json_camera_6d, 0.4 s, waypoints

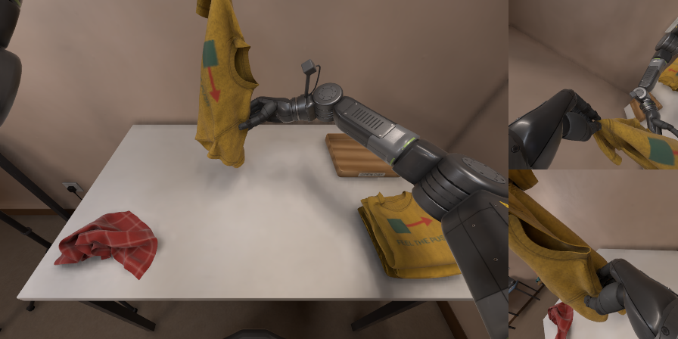R -35 -122 566, -82 56 -10, -47 -57 67, 12, tips 15 33 125, 21 60 126, 4 60 126, -13 64 122, -27 66 109. L -66 -345 368, 36 31 88, -91 31 27, 0, tips 17 -40 124, 22 -53 126, 4 -46 125, -12 -47 121, -28 -49 110. Base. Head 0 42. Camera 1348, 0 -69 -72
{"right": {"position": [-0.035, -0.122, 0.566], "rotation": [-0.317, -0.601, -0.734, -0.472, -0.572, 0.671], "gripper": 0.012, "thumb": [0.015, 0.033, 0.125], "index": [0.021, 0.060, 0.126], "middle": [0.004, 0.060, 0.126], "ring": [-0.013, 0.064, 0.122], "little": [-0.027, 0.066, 0.109]}, "left": {"position": [-0.066, -0.345, 0.368], "rotation": [0.186, 0.900, -0.395, -0.912, 0.308, 0.270], "gripper": 0.000, "thumb": [0.017, -0.040, 0.124], "index": [0.022, -0.053, 0.126], "middle": [0.004, -0.046, 0.125], "ring": [-0.012, -0.047, 0.121], "little": [-0.028, -0.049, 0.110]}, "base": [0.000, 0.000, 0.000], "head": [0.000, 0.732]}

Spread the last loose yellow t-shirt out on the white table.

{"right": {"position": [-0.035, -0.122, 0.566], "rotation": [-0.316, -0.601, -0.734, -0.472, -0.572, 0.671], "gripper": 0.000, "thumb": [0.015, 0.040, 0.125], "index": [0.021, 0.052, 0.126], "middle": [0.004, 0.052, 0.126], "ring": [-0.013, 0.056, 0.122], "little": [-0.027, 0.058, 0.109]}, "left": {"position": [-0.065, -0.346, 0.368], "rotation": [0.196, 0.895, -0.400, -0.910, 0.318, 0.265], "gripper": 0.000, "thumb": [0.021, -0.080, 0.100], "index": [0.018, -0.026, 0.113], "middle": [0.005, -0.036, 0.118], "ring": [-0.012, -0.048, 0.121], "little": [-0.028, -0.049, 0.109]}, "base": [0.000, 0.000, 0.000], "head": [-0.003, 0.731]}
